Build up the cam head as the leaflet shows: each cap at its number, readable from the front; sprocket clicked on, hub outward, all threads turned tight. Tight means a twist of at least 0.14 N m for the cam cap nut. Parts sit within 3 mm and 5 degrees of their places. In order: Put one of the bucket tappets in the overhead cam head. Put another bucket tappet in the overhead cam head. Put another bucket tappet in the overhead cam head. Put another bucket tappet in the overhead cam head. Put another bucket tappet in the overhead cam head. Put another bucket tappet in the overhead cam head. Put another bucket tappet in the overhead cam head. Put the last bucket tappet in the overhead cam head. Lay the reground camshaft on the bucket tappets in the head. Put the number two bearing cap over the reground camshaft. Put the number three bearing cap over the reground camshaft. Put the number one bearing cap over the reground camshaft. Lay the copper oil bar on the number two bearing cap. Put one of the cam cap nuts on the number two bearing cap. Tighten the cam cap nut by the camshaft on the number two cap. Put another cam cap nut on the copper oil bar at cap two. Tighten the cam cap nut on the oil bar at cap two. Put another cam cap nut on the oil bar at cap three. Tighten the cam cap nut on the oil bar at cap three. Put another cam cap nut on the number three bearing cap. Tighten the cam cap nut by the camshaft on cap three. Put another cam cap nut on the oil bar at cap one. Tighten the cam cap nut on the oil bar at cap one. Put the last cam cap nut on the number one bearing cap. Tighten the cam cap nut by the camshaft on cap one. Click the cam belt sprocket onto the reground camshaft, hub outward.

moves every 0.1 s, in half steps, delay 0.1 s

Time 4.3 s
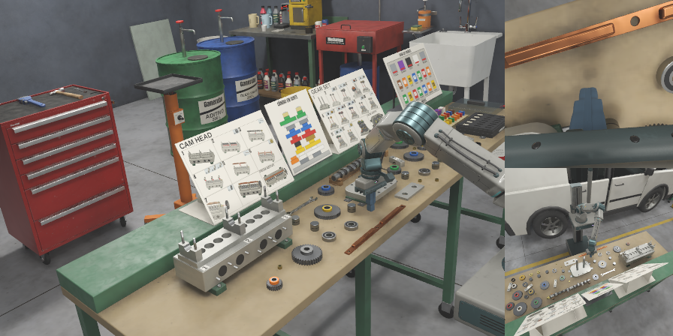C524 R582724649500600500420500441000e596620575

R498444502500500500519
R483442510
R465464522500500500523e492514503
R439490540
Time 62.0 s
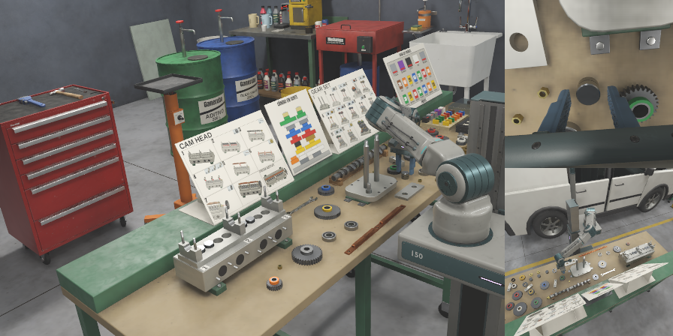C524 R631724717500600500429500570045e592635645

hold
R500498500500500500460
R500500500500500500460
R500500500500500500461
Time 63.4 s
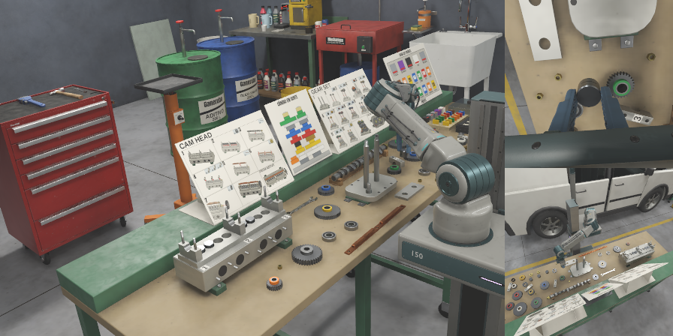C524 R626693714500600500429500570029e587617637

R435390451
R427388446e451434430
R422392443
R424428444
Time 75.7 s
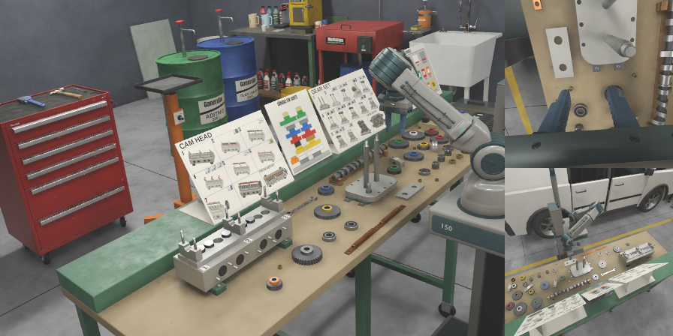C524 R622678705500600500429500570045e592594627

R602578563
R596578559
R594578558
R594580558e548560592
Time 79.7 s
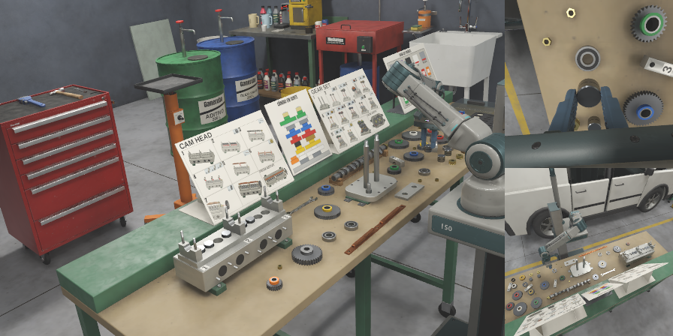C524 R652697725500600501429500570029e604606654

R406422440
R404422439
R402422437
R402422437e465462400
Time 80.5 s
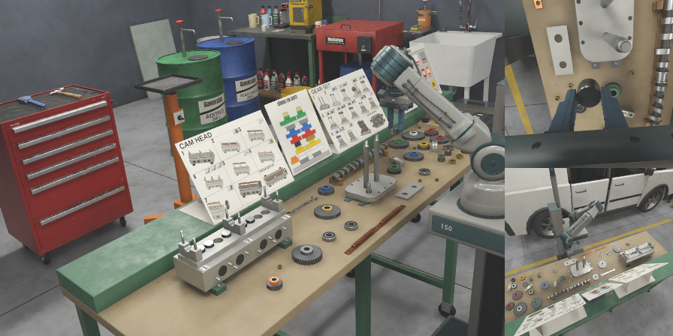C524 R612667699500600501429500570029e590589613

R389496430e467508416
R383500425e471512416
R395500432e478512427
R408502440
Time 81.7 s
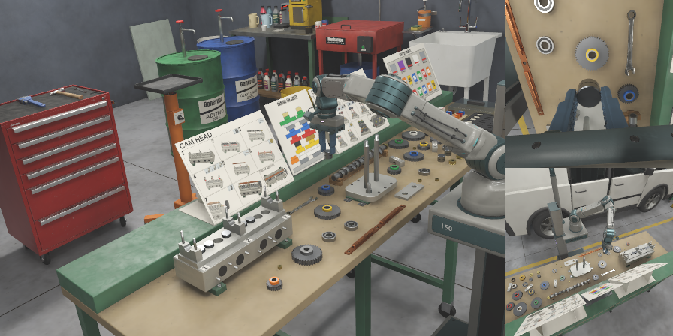C524 R542670654501600500429501570029e576602573

R389510428e484536478
R389510430e483536486
R389510430e481538494
R389512428e477540504
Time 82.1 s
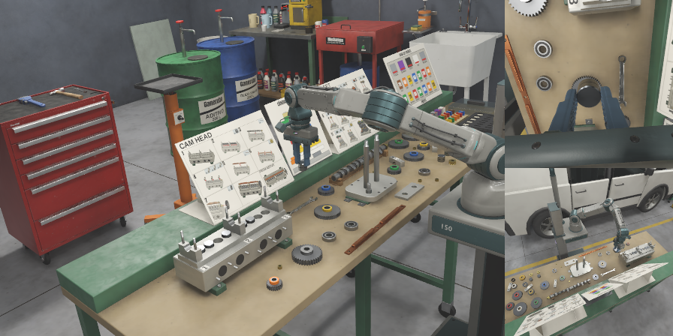C524 R519672639500600500429500570029e573610570

R389512430e474546513
R394512434500500500500
R415508447
R440506463
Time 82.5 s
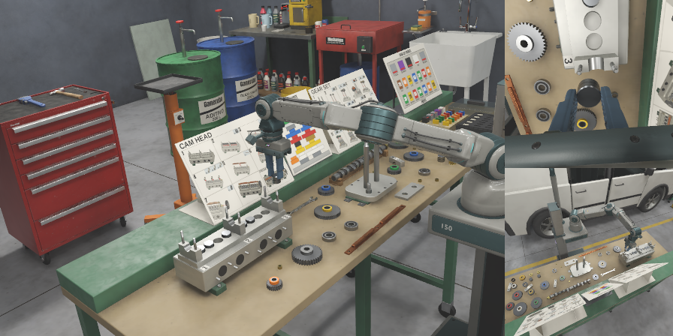C524 R496675624501600500429501570029e567620574

R470502483
R490500495
hold
hold
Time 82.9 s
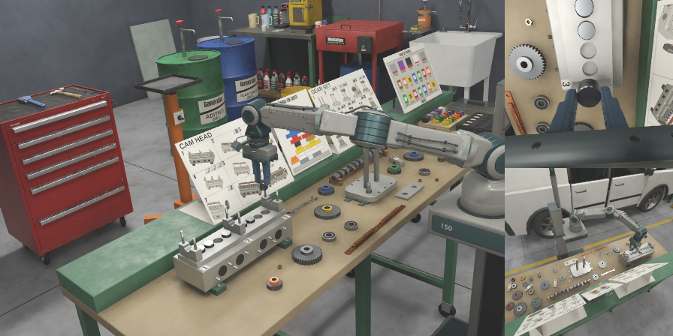C524 R491676620500600500429500570029e566621577

hold
hold
R500498502
R500498504
hold
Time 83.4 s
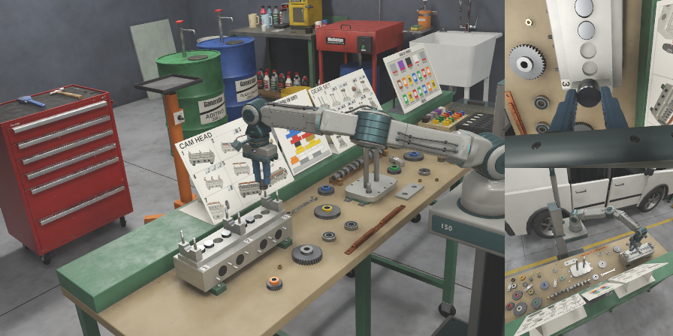C524 R491675621500600500429500570029e566621577

hold
hold
R500534498
R500570498
R498596498e490546479
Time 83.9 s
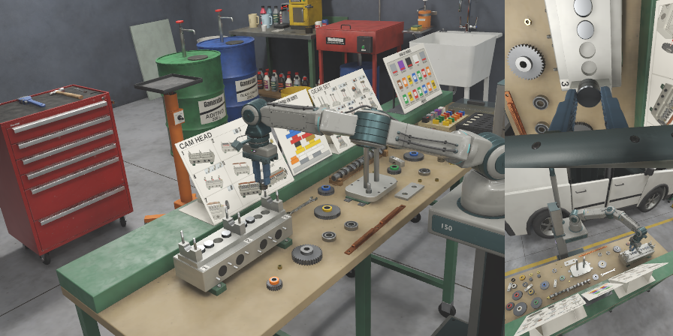C524 R491680621500600500429500570029e566624576

R498598498
R500574500
R502542500
R502514500
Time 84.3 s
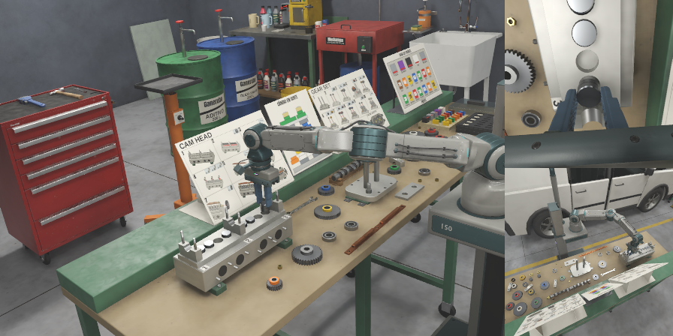C524 R490697620500600500429500570029e564631573

R500504500
hold
hold
R502512500
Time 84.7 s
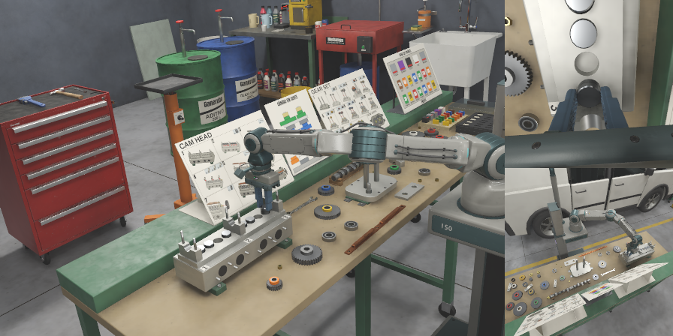C524 R490698620500600500429500570029e564631573

R500524500
R500522500
hold
hold
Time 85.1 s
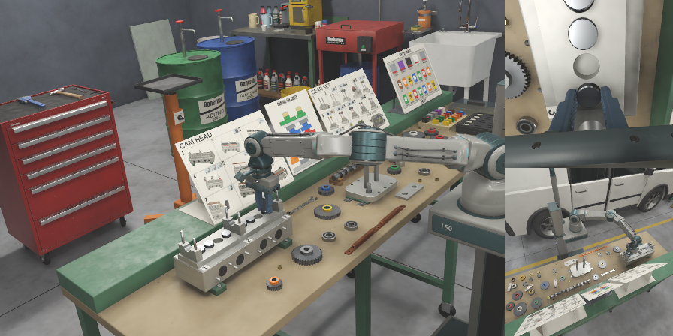C524 R491701620500600500429500570029e564633573

R500502500500500500514
R500500500
hold
hold
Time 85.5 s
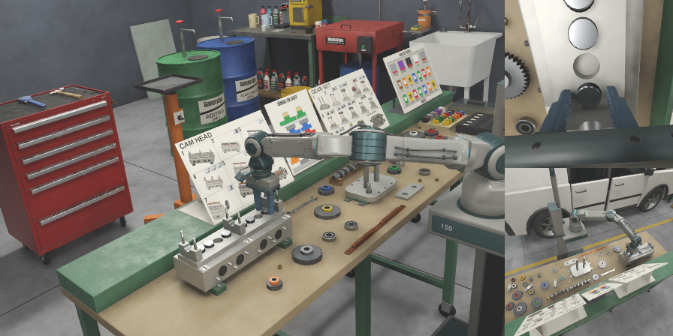C524 R491702620500600500429500570043e564633573

hold
R500498500
hold
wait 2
R500466500
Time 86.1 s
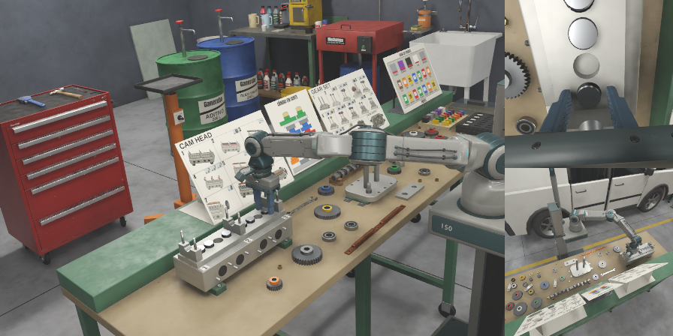C524 R491701620500600500429500570043e564632573

R502432502
R511402507
R526396517e514450501
R558420538
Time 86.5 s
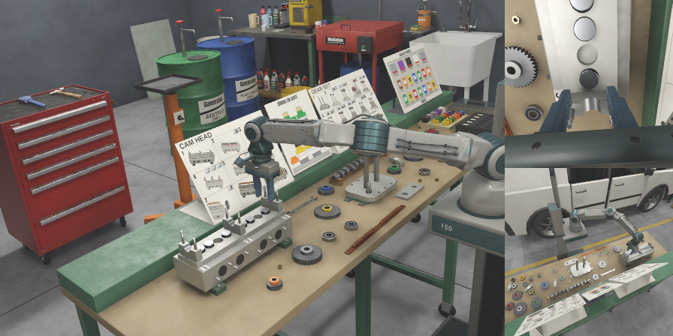C524 R493684622500600500429500570043e566623574

R590454560
R609476572
R616480579e523454490
R616484579e520460498
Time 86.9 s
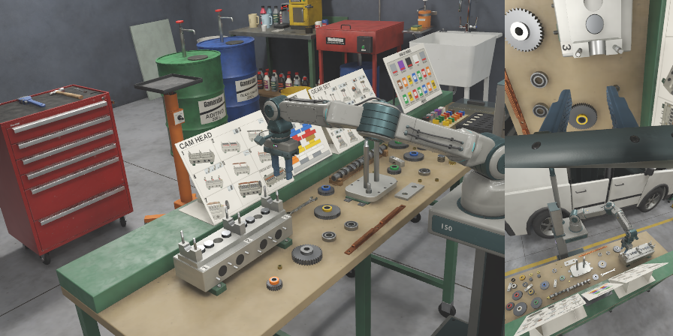C524 R513676636500600500429500570043e572612571

R616484579e519460510
R618484579e518460520
R620484579e517462528
R618484579e516464536
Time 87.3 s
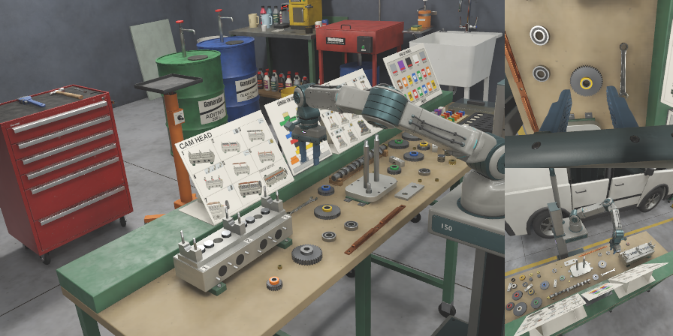C524 R538673652500600500429500570043e576604574

R616482579500500500500e516466542
R616482579e515470548
R612484576e517472552
R592488562e513480546
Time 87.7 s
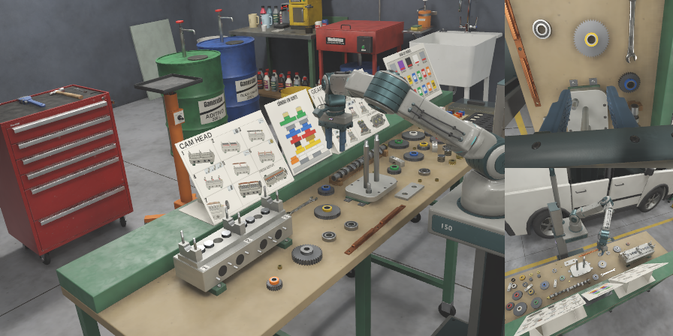C524 R562670669500600500429500570043e579597584

R566490543
R534494522
hold
hold
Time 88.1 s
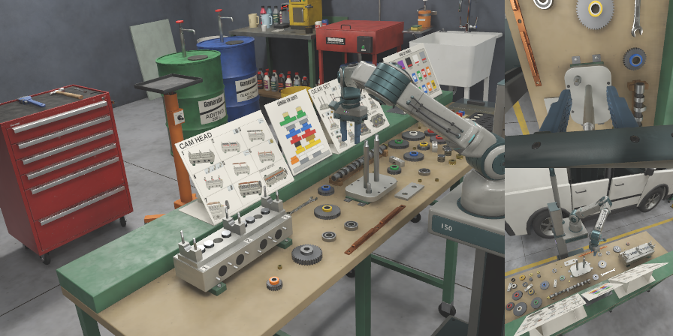C524 R571668675500600500429500570043e580595589

hold
R500500500
hold
hold
R500500498
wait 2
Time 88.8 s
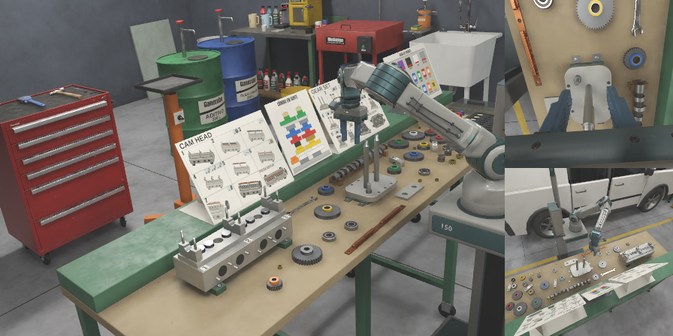C524 R571669674500600500429500570043e580595589

hold
B496500500
B484500500
B469500500
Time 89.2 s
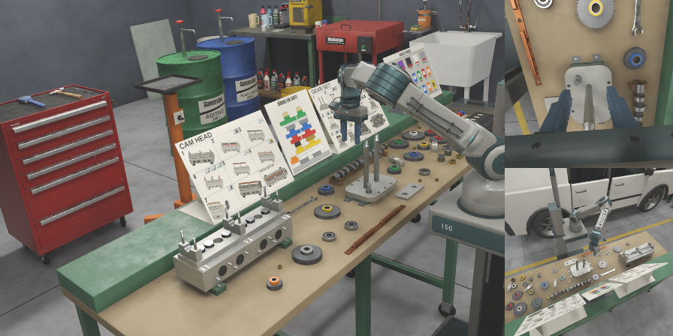C524 R572669675501600500428500570043e582595590

B461500500
B466500499
B482500499
hold
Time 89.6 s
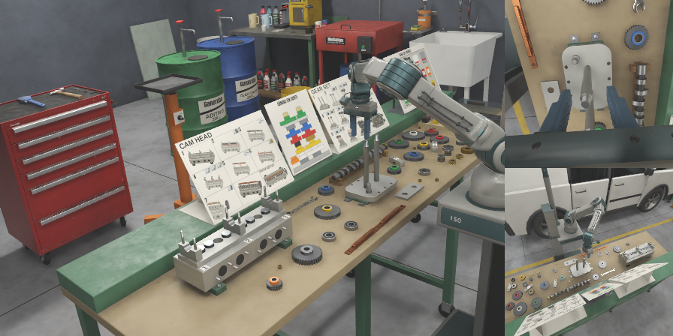C524 R582668686500600500429500570043e591595600

hold
hold
hold
hold
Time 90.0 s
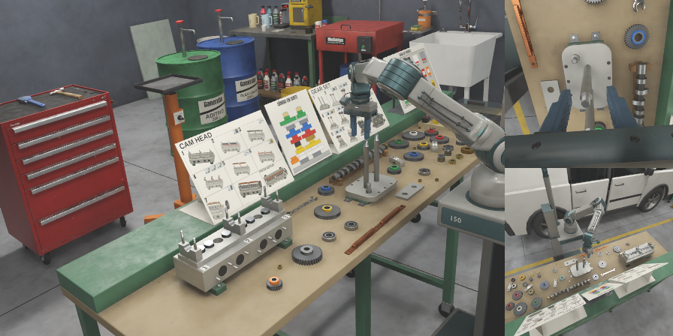C524 R581668685500600500429500570043e591595599

hold
R526502517
R558504538
R588506560
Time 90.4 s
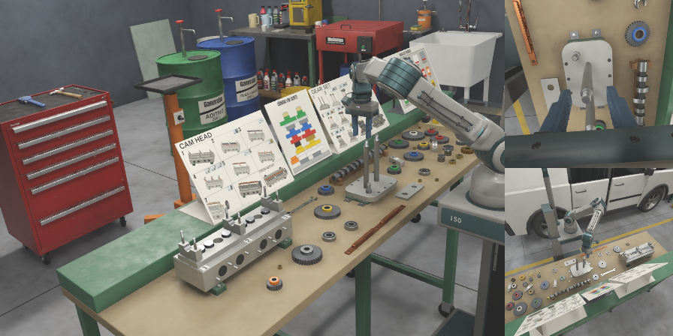C524 R587669688500600500429500570043e592594603

R605510572e514494574
R612520576e513502584
R613530574e516506590
R609542572e518512594
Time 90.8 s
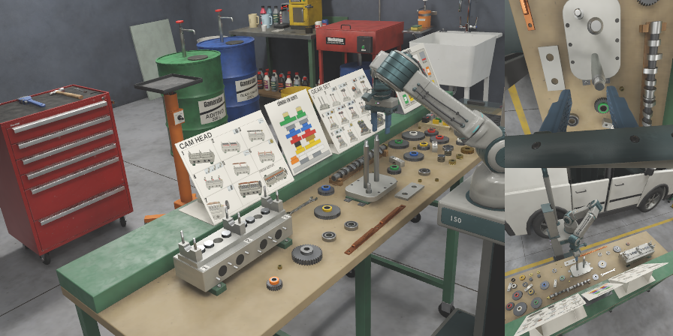C524 R609673704500600499429501570043e595593620

R607552570e520520599
R603560571502500500500e523528601
R603562569e531534602
R603564569e537540603
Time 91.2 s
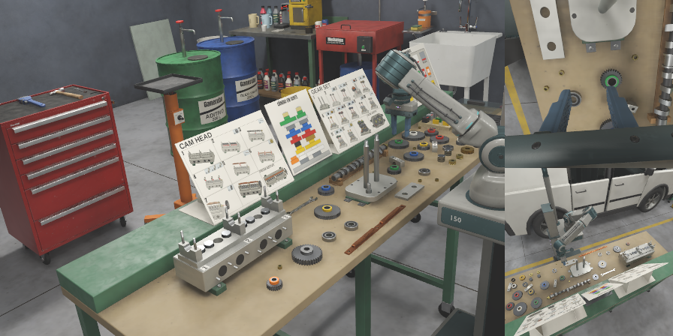C524 R631685718500600499428500570043e600599641

R605562570e543542603
R603562569e550546600
R603564567e558552597
R603564567e564556593
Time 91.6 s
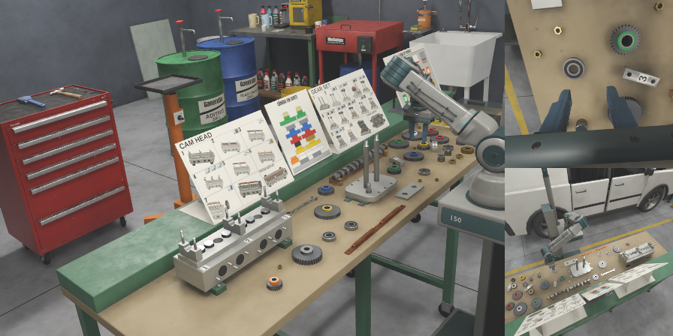C524 R652698733500600499428501570043e610609662

R603562569e571560588
R603564569e578564583
R600564565e582566575
R573556548e563554553
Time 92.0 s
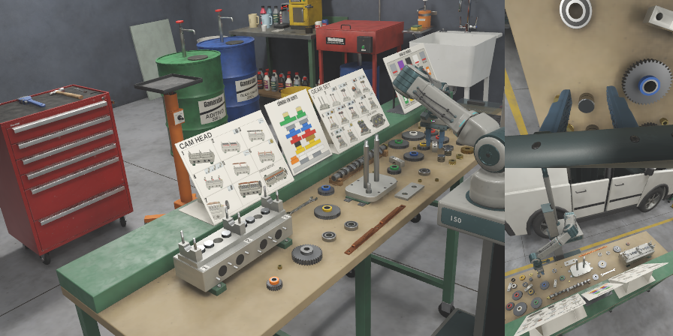C524 R673712747500600499429501570043e626622680

R539544528
R511524511
hold
hold
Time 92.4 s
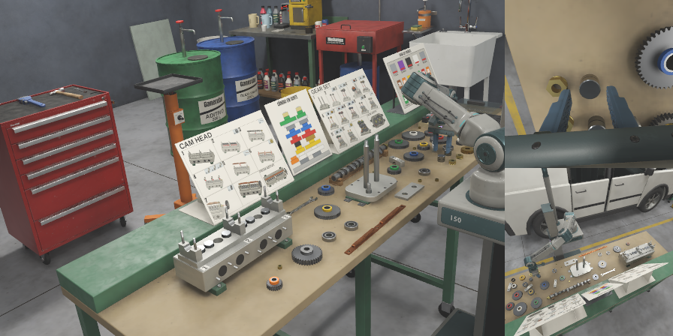C524 R679718751500600500429500570043e631627684

R500498500
hold
hold
R500514502
R502528504
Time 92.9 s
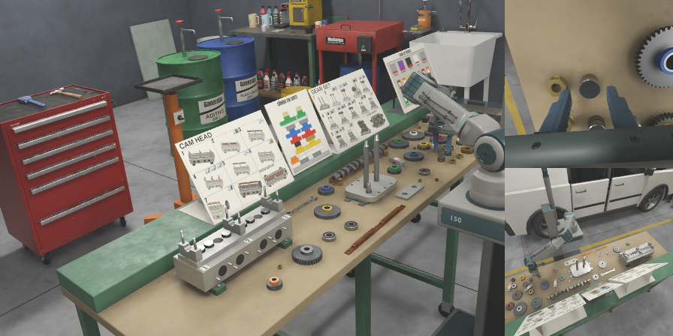C524 R679718751500600500429500570043e631628684

R502534502
R500526502
R498514500
hold
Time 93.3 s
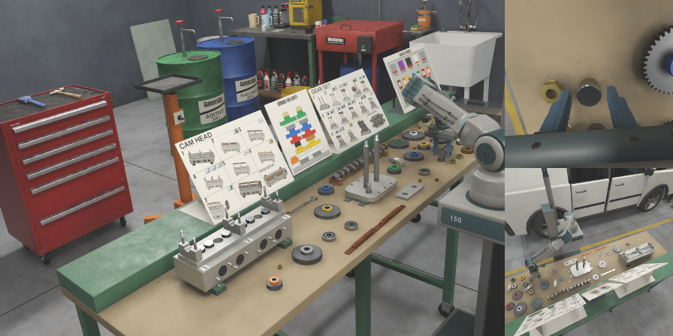C524 R679724752500600500429500570043e632631686

hold
R500500500500500500460
R500500500500500500460
R500500500500500500471
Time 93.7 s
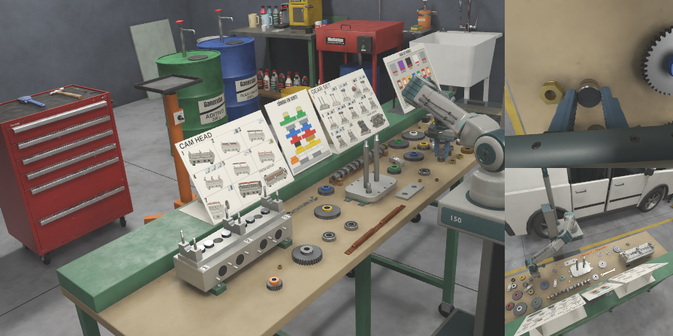C524 R679724752500600500429500570029e632631686

hold
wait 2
R498466500
R494432495
R472410481e469444469
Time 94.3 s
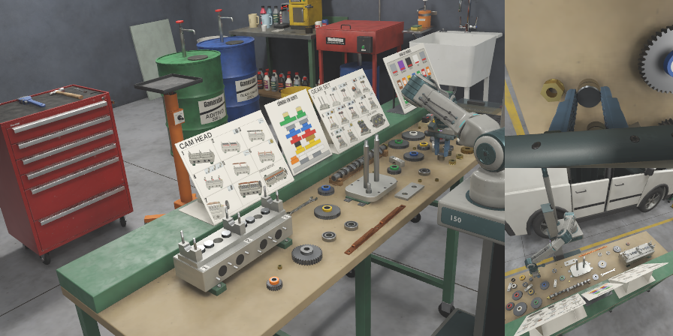C524 R678717751500600500429500570029e631626684

R446410462e447438452
R417418447e429434434
R402426435e424432421
R395432430e423438413
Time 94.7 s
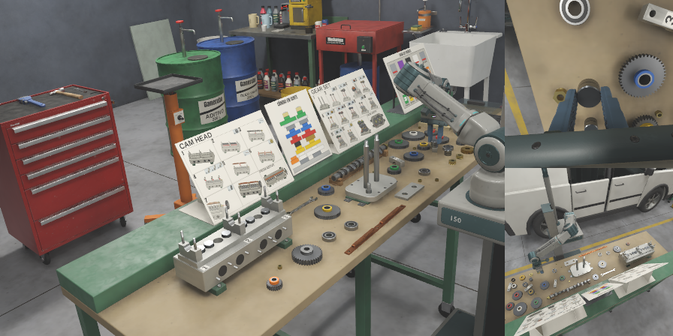C524 R663700741500600501429500570029e618613671

R393434428e429442408
R393436428e438448403
R393434428e446452400
R393434428e453456396
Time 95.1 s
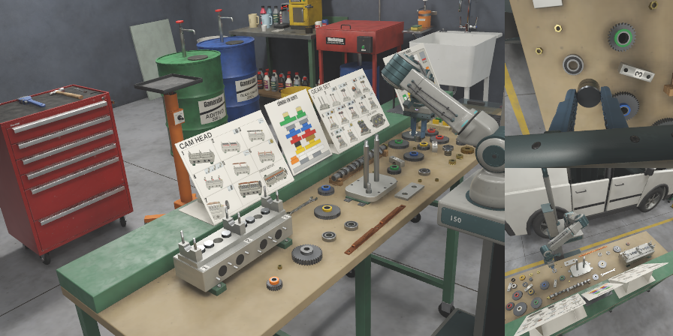C524 R641687727500600500429500570029e605601651

R393434428e459460397
R391434428e467464396
R389432428e473468395
R389438426e479476397
